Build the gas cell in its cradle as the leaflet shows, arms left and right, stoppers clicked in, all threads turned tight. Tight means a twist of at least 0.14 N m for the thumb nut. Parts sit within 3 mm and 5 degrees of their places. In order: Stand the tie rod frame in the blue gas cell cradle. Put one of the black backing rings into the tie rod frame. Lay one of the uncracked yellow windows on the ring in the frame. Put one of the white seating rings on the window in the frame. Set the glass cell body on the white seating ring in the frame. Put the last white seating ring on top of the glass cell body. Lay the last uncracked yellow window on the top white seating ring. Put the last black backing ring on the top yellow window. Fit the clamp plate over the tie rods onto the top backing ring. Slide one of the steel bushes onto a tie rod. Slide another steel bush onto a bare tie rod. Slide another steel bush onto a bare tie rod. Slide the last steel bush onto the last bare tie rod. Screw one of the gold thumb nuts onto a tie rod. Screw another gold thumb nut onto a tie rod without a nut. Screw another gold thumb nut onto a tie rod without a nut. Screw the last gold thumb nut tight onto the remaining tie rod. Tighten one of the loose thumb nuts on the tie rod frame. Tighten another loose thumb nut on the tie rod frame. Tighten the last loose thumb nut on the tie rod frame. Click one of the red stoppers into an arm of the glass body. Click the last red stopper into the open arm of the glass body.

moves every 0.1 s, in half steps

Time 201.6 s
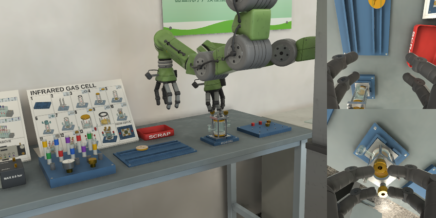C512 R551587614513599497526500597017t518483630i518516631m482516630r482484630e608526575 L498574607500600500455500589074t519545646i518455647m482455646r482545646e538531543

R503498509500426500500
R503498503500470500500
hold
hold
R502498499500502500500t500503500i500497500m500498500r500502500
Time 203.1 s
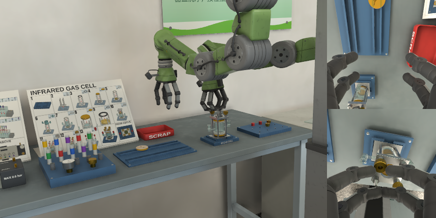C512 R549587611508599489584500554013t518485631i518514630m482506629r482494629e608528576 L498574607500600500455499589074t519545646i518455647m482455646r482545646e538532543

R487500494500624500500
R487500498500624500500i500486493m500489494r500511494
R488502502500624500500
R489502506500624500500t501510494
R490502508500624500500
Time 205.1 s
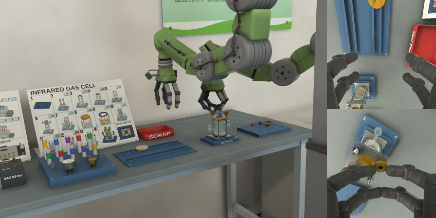C512 R549587619508599510423500563013t519485631i518514631m482506630r482494630e609544573 L498574607500600500455500589074t519545646i518455647m482455646r482545646e538532543

R516502484502622499500
R512502481499622498500
R508500480499614498500
R504500488499574498500
R502502495500530500500
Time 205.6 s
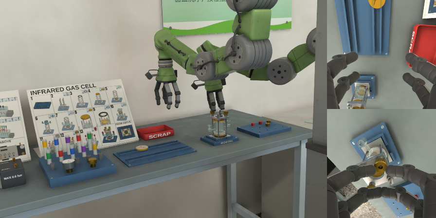C512 R551587615514599500499500600013t519485631i518514631m482506630r482494630e606543575 L499574607500600500455500589074t519545646i518455647m482455646r482545646e538532543

hold
hold
R502500499i501486493
Rt500505498i501493497m500495497r500505497
R502498499t500499500i500499500m500499500r500501500
Ri500501500m500501500r500499500
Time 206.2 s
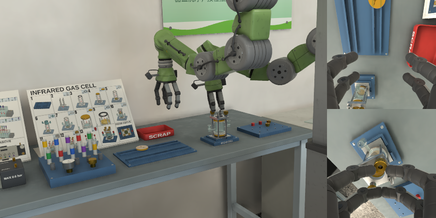C512 R551587615513599500500500600013t519485631i518514631m482506630r482494630e607543575 L498574607500600500455500589074t519545646i518455647m482455646r482545646e538532543

Rt500498500i500502500m500502500r500498500
R502494499t500497500i500503500m500502500r500498500
R504488499500496500500t500496500i500504500m500503500r500497500
R514476504500486500500t500492500i500509500m500513500r500487500
R529468511500470500500t500496499i500507500m500513500
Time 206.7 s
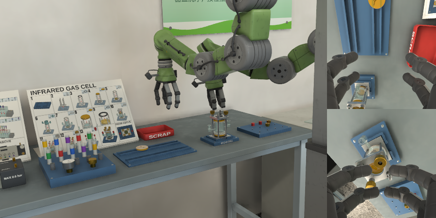C512 R552584616513599501493500600026t519478631i518520631m482514630r482486630e607542575 L498574607500600500455500589074t519545646i518455647m482455646r482545646e538532543

R553476524500442500500i500503500r500490500
R571492534500416500500
R582502539500404500500t499501500
R583504539502402499500
R581514537501402497500
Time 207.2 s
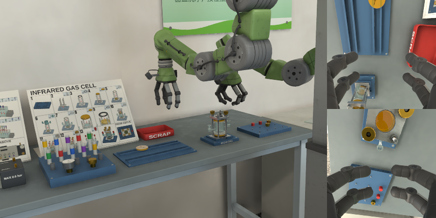C512 R570583625508599510426499567027t518478631i518522631m482521630r482479630e620544572 L499574607500600500455500589074t519545646i518455647m482455646r482545646e538532543

R576524537499404498500
R572536536499404498500
R569544533502402499500
R569548533502402499500
R571546532502404499500
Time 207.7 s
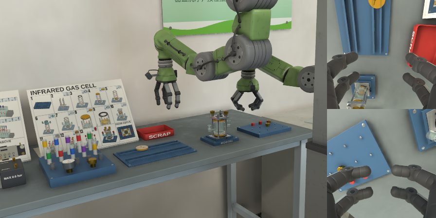C512 R588593635498599513401499486027t518478631i518521631m482521630r482479630e634550568 L499574607500600500455500589074t519545646i518455647m482455646r482545646e538532543

R571546532502404499500
R571546532502402499500
R569546535502402499500
R567546534500404500500
R554542528502416499500
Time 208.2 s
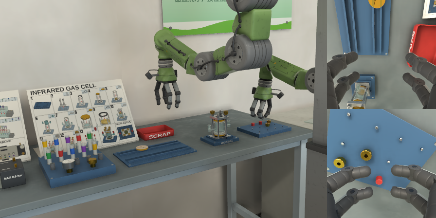C512 R605605644488599506446499416027t518478631i518521631m482521630r482479630e641552568 L499574607500600500455500589074t519545646i518455647m482455646r482545646e538532543

R539534520502434499500
R522522507502460499500
hold
hold
hold
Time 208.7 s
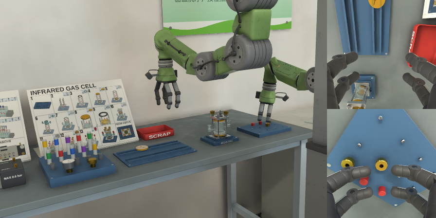C512 R609609646487599504467499405027t518478631i518521631m482521630r482479630e642552570 L499574607500600500455500589074t519545646i518455647m482455646r482545646e538532543

hold
hold
R500498500
hold
R500498500
hold
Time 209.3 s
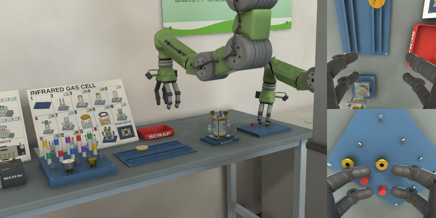C512 R609609646487599504467500406027t518478631i518521631m482521630r482479630e642552570 L499574607500600500455500589074t519545646i518455647m482455646r482545646e538532543

hold
hold
R499508496t500505500i500495500m500495500r500505500
R499516496
R499516496t500505500i500495500r500505500
R499512498t500503500i500495500m500495500r500505500
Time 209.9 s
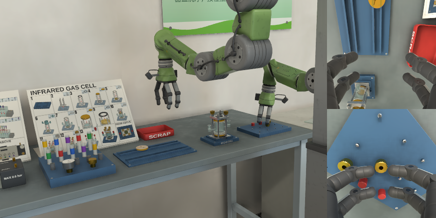C512 R608612646487599504467500406017t518484631i518517631m482517630r482484630e642552570 L499574607500600500455500589074t519545646i518455647m482455646r482545646e538532543

R501506497t500502500i500495500m500495500r500505500
Rt500503500i500495500m500495500r500505500
Rt500498500i500500499m500495500r500505500
Ri500500499m500495500r500505500
Rm500495500r500505500
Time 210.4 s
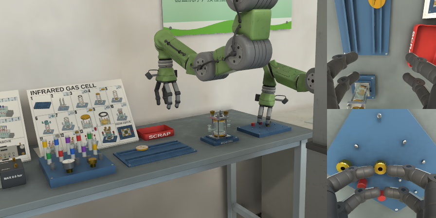C512 R608612646487599504467500406015t518483631i518514631m482509631r482491631e642553570 L499574607500600500455500589074t519545646i518455647m482455646r482545646e538532543

Rm500495500r500505500
Rt500502500m500498500r500502500
Rt500504499i500496499m500497498r500503498
Rt500507498i500492497m500494496r500506496
Rt500505498i500493498m500495497r500505497
R501498497
R499488498i500493497
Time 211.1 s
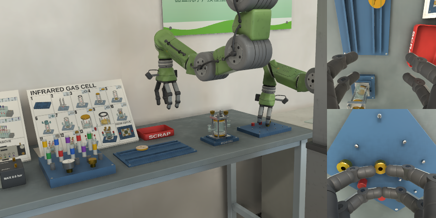C512 R608612646487599504467500406012t518485631i518513631m482506630r482494630e642553570 L499574607500600500455500589074t519545646i518455647m482455646r482545646e538532543

R499476496502494499500
R492458494502470499500t500505497r500505497
R481448488500440500500i500492496m500494497r500506497
R463446479500416500500
R450456473500402500500t501507497i500491495m500493496r500507496
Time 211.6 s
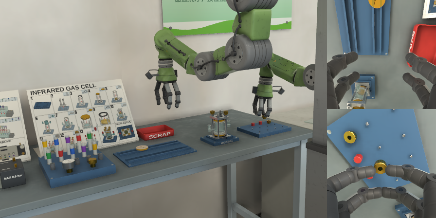C512 R603601642486599499512501401012t518485631i518513631m482506630r482494630e640549571 L499574607500600500455500589074t519545646i518455647m482455646r482545646e538532543

R445458470500394500500
R444458469498394501500
R446458468498394501500
R444458469500394500500
R444456469500394500500
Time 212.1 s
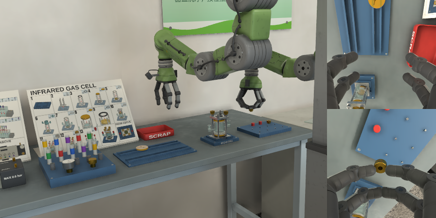C512 R589591635493599488588500452012t519485632i518513631m482506630r482494630e633541576 L499574607500600500455500589074t519545646i518455647m482455646r482545646e538532543

R444456467500394500500
R446458466500394500500
R446460466500394500500
R444466467498394501500
R441474465498394501500
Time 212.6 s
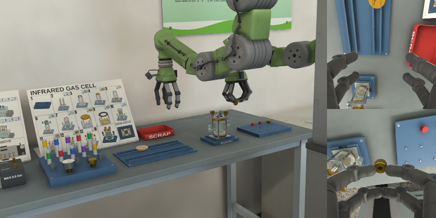C512 R574581626506599488590500544012t519485632i518513631m482506630r482494630e624529577 L499574607500600500455500589074t519545646i518455647m482455646r482545646e538532543

R438486462500394500500
R438494462500396500500
R446498466501410502500
R458500472499428503500
R478500485499458503500
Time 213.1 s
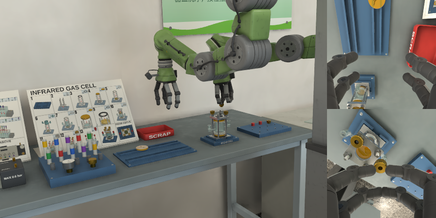C512 R560581618513599495533500595012t519485632i518513631m482506630r482494630e615523575 L498574607500600500455500589074t519545646i518455647m482455646r482545646e538532543

hold
R502498499501498502500
R504498499
hold
hold
hold
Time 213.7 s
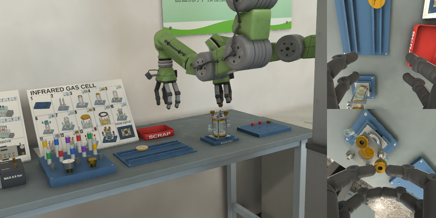C512 R560580618513599496530500595012t519485632i518513631m482506630r482494630e614522575 L498574607500600500455500589074t519545646i518455647m482455646r482545646e538532543

Rt499507495i501491495
R504498499i501491495
Ri501491495
Ri501490495
Ri501490495
